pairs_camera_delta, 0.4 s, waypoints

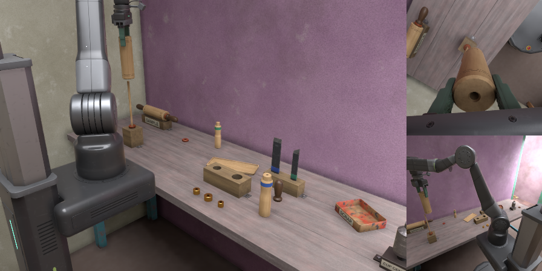R -333 -398 1473, 1 93 37, -9 37 -92, 52. Base. Camera 676, -1 -93 -38

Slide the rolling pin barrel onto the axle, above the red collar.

position x=-11 y=-1 z=+35 grip=-10 | base forward=+0 left=+0 turn_left=+0.0
